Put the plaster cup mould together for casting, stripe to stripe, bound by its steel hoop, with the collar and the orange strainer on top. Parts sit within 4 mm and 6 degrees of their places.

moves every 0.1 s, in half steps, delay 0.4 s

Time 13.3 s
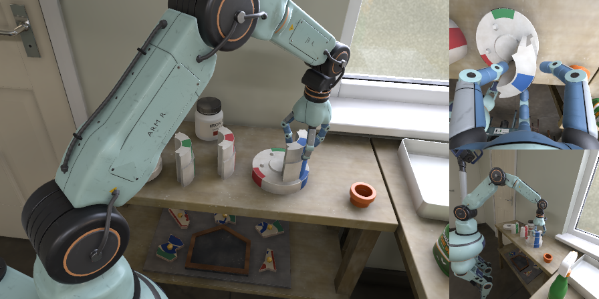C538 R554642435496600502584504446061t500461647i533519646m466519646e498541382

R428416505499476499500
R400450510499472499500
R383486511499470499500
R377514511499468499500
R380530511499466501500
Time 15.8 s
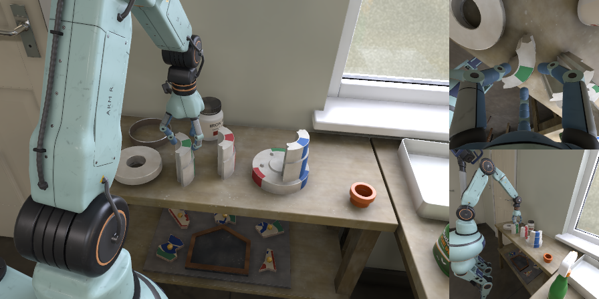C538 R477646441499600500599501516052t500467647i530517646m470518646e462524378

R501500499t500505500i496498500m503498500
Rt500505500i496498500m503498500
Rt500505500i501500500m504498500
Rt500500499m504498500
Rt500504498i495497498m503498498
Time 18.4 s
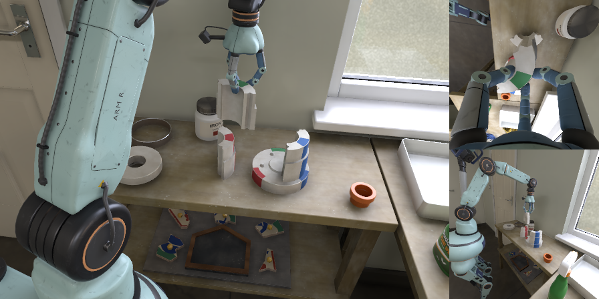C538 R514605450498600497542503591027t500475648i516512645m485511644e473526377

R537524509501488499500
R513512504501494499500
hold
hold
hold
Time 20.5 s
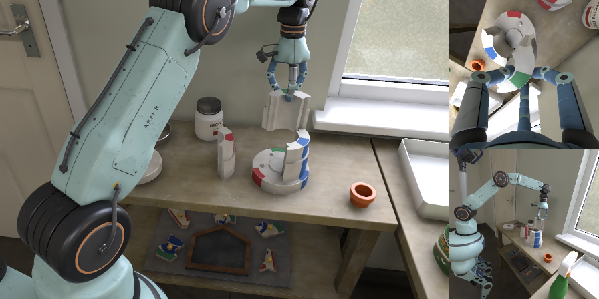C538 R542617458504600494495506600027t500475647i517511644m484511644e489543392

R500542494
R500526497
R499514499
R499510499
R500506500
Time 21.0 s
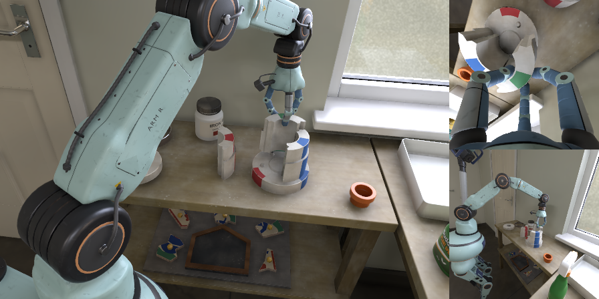C538 R542635457504600494495506600027t500475647i517511644m484511644e491546394

hold
hold
R500500500t500513495i500492499m499493499
Rt500505499i500497500m500498500
Rt500499500i501501500m499501500
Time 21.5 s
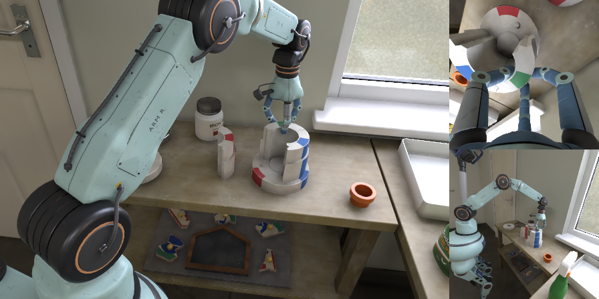C538 R542640456504600494495506600027t500475647i517511644m484511644e492548395

Rt500497500i503502500m497502500
Rt500495499i505502500m495502500
Rt500487498i516507501m483508501
Rt500488499i514506502m485507502
Rt500493500
Rm494502501
Rt500501500
R500498500i501500500
R500486500
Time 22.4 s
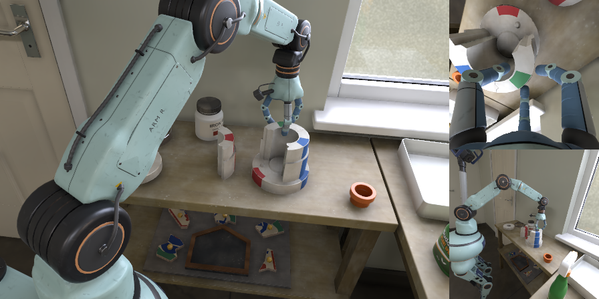C538 R542640457504600494495507600052t500462646i528517646m473517645e492548395

R497472500
R484450497500496500500
R466438493501488501500
R436456488503474503500
R408486482504464504500
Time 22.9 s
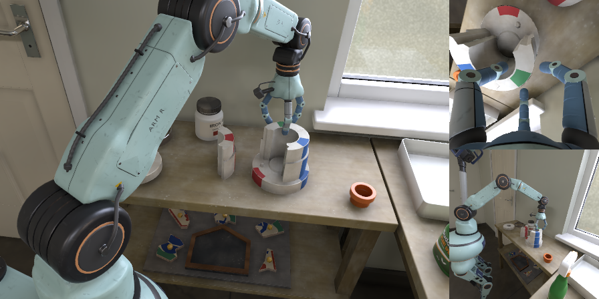C538 R542638457504600494495506600060t500461647i533519647m467519646e492547394

R398510482504458504500
R398524482503456505500
R408536482502460507500
R424542486502468504500
R450538490502480504500
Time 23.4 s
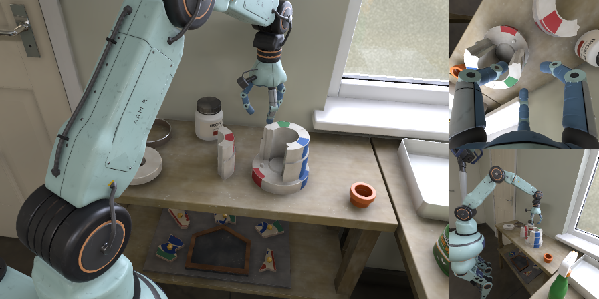C538 R526629453503600498473503596060t500461647i533519647m467519646e482536388

R473528494500490503500
R491516498
hold
hold
hold
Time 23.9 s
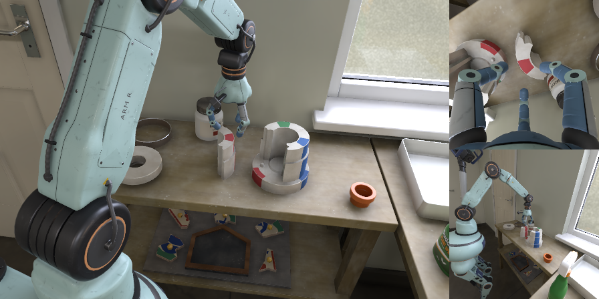C538 R506638450500600500447500585060t500461647i533519647m467519646e473529383

hold
hold
hold
R500498500
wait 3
R501512501t500505500i496498500m504498500
R501524501
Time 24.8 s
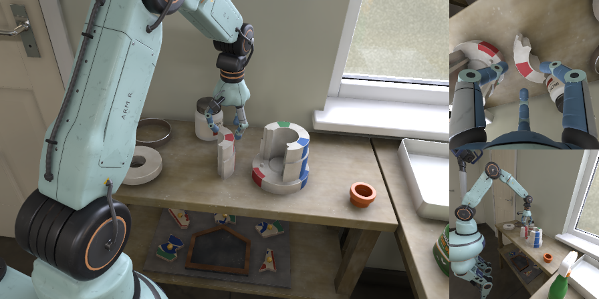C538 R506640449500600500446500584060t500461647i533519647m467519646e473530384

R500540503t500505500i496498500m504498500
R499550501501498501500t500505500i496498500m504498500
R500544500t500505500i496497500m504498500
R501528499t500505500i496497500m504498500
R500514500t500505500i496497500m504498500
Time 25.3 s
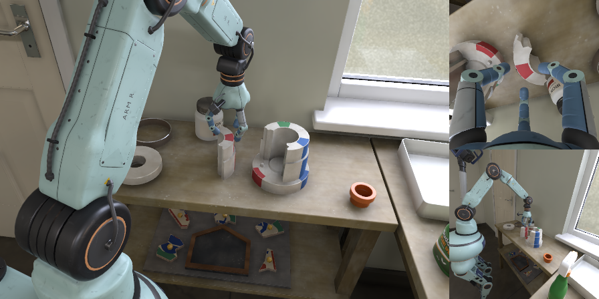C538 R506643450500600500446500584053t500465647i530517647m470517646e474531385

Rt500505500i496498500m504498500
Rt500499500i496498500m504498500
Ri496498500m504498500
Ri496498500m504497500
Rt500501500i499500500m500499500
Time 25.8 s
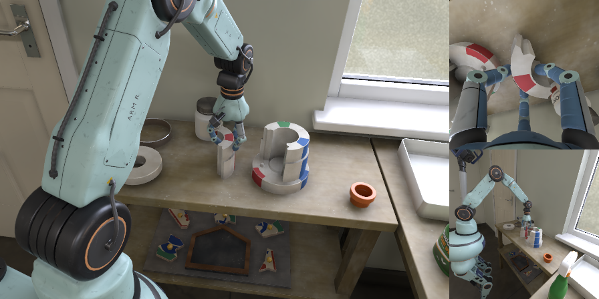C538 R506651450499600500445499584041t500472647i525514647m475515646e476534389

Rt500506499i494497498m505497498
Rt500511497i488494495m511494495
Rt500512495i484492492m515492492
Rt500510496
R500496500500502500500t500506498i490494495m509496496
R500482500500506500500t500505498i490495496m509497497
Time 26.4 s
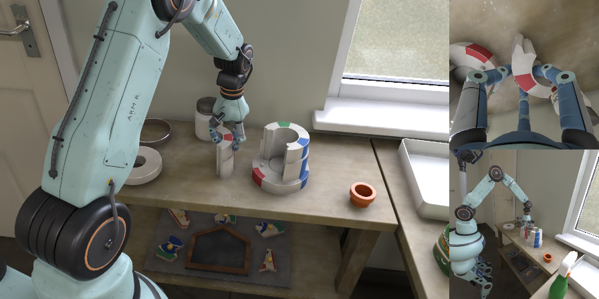C538 R506651450499600500445499584036t500473646i522512647m478512647e476534389

R501464499500514500500
R501444499500532500500
R501428499500552500500t500507497i488494494m511496496
R503430497500564500500t500508497i486492493m512495495
R504438496500568500500t500509496i485492492m514494494
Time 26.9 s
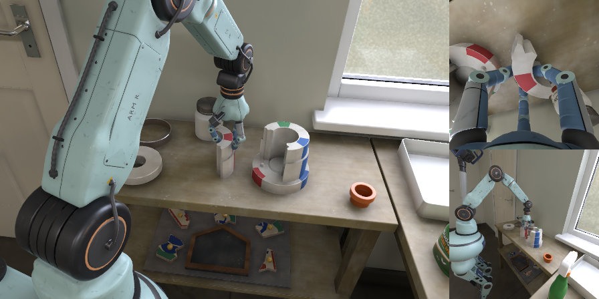C538 R506650450499600500447499585032t500475646i521511646m479511645e476534388

R505446497501568501500t500509497
R508446497501570501500
R508452494501570501500
R508454494501568501500
R509456492500568500500
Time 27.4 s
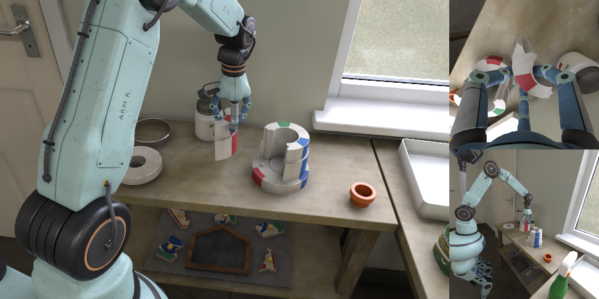C538 R506634449500600501492499600031t500476645i521511646m480511646e473528381

R511456494500568500500
R514456494501568501500
R516458491501568501500m513495495
R519460488500570500500
R520462486500568500500
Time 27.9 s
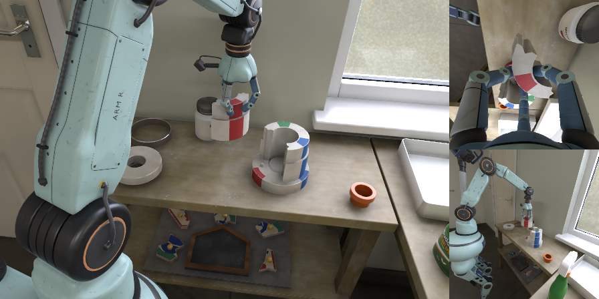C538 R509621448500600502554499584031t500476646i521511646m480511646e471524376

R526466483501568499500
R533470481501568499500m514496494
R538478475501568499500
R544488472501568499500
R548504470500566500500
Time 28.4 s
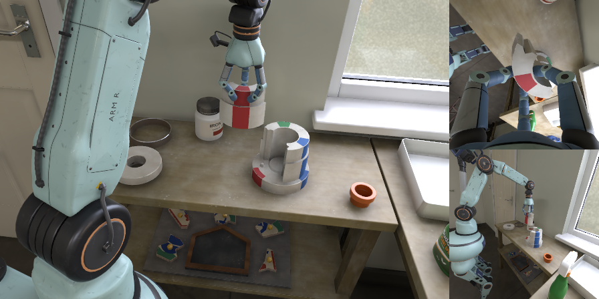C538 R513610445500600502594499534031t500476646i521511646m480511646e470522372

R548518470500562500500
R536528478501544499500
R519528488501528499500
R505516494500514500500
R501504499
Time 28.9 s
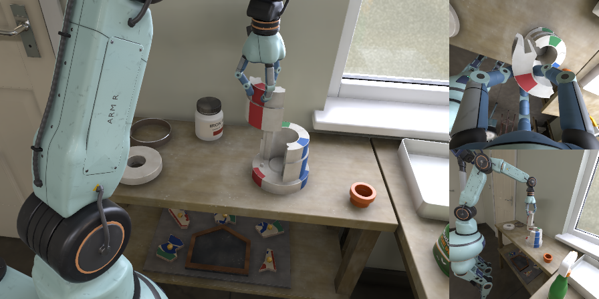C538 R524606438502600502596498471031t500476646i521512646m480512646e473522370

hold
Rt500508497i483492492
hold
R500506500
R499516499
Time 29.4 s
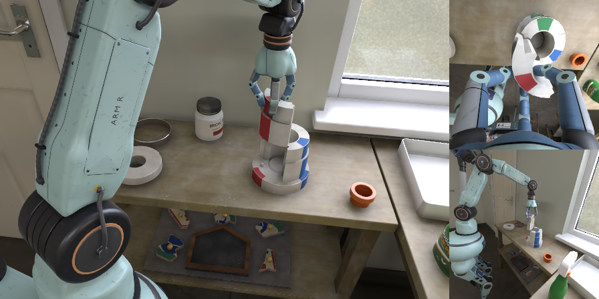C538 R530612435502600501585499448031t500476646i521512646m480512646e475523370

R499534499500502500500
R499550499
R500558500
R500562500
R500564500
R500562500
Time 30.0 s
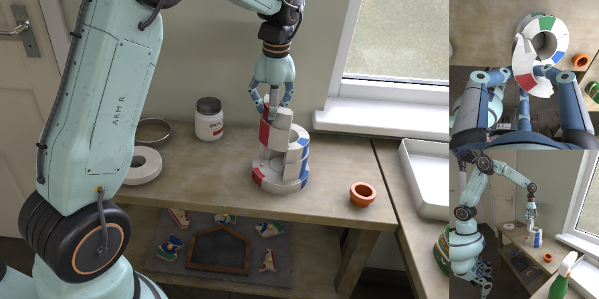C538 R529618435502600501585499448031t500476646i521512646m480512646e476524371

R503554503
R506542503
R504528501
R501518501
R500510500
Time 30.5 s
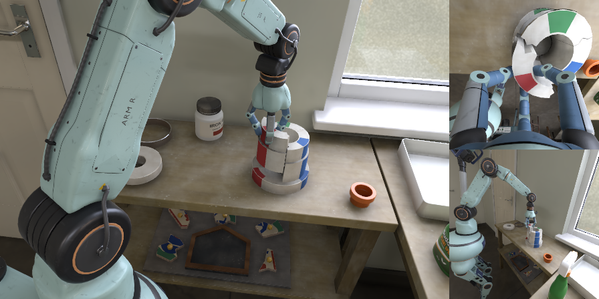C538 R530635435502600501585499447031t500476646i521512646m480512646e480528376

R500508500
R500504500
hold
hold
R499500499t500506498i487494494m510497496
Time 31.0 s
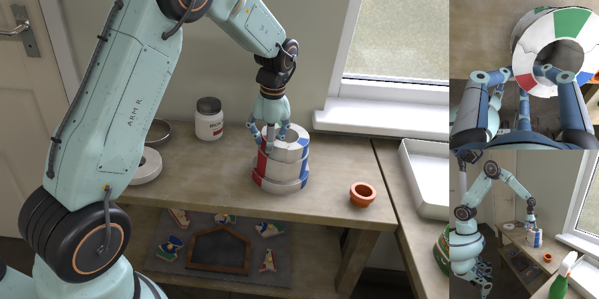C538 R531642436503600501585499447031t500476646i521512646m480512646e483530379

Rt500502499i495498498m503499499
Rt500499500i501500500m499501500
Rt500497500i503501500m497502500
Rt500495500i504502500m496502500
Rt500487500i511507499m488507500
Rt500489501i510506500m490506501
Ri507505500
hold
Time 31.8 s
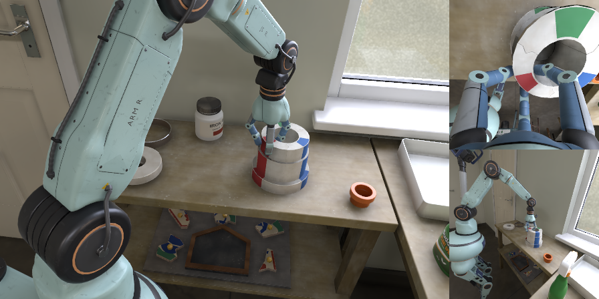C538 R530642436503600501585498447036t500474646i524513647m478513646e483531380

Rm499500500
R500496500m499500500
R500478500
R500458500
R500452500
R500458500
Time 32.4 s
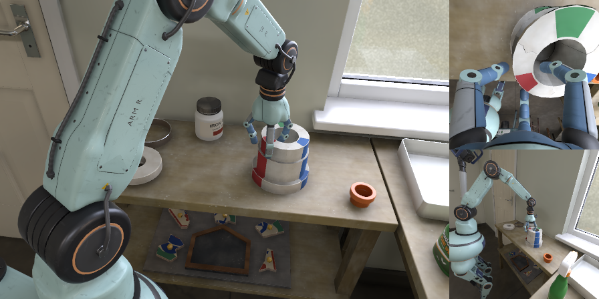C538 R530642436503600501585498447059t500463647i533519646m468519647e483531380

R501476501
R500492500
hold
R500500500
Rt500499500
